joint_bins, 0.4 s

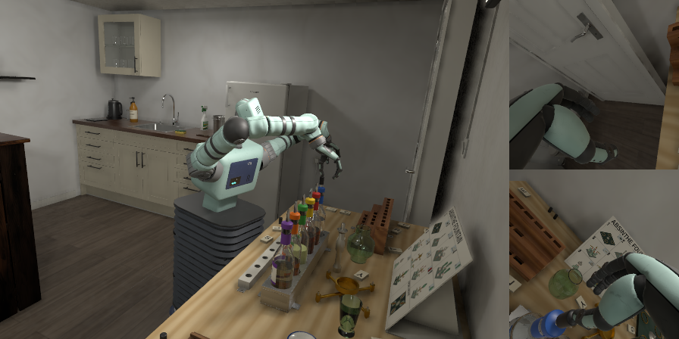R joints 134 45 -89 90 -110 82 -142, 541 18 1130, 0 1 -100, 97 26 0, 33, tips 13 16 105, 18 62 106, 3 61 105. L joints -50 94 88 128 135 -144 149, 325 478 1073, 0 0 -100, -37 -93 0, 44, tips 13 -11 105, 18 -68 105, 3 -68 106. Torso joints 179. Base. Camera 1090 -1103 1448, -61 75 -25, 76 64 6

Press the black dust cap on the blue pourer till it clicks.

126 127 127 127 127 126 129 99 128 128 128 128 128 128 128 128 128 128 129 128 127 128 128 128 142 128 128 128 128 128 128 128 128 128 128 128 128 128
